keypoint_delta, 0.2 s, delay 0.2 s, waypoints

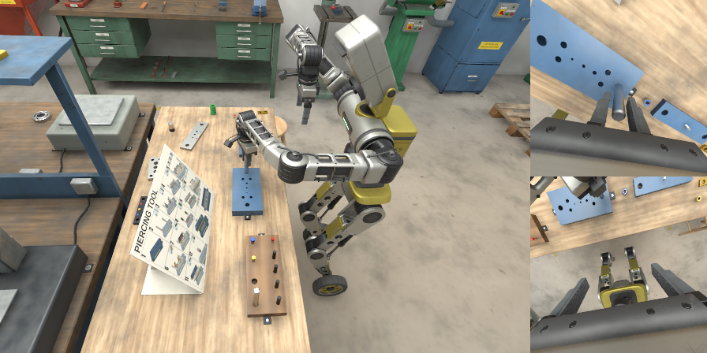R 169 588 892, 0 100 0, -7 0 100, 110. L -34 818 858, 0 100 0, -40 0 91, 29. Base. Camera 921, 4 73 69, 100 -5 0

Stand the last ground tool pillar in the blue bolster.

R500500500 L500456499 B499500500
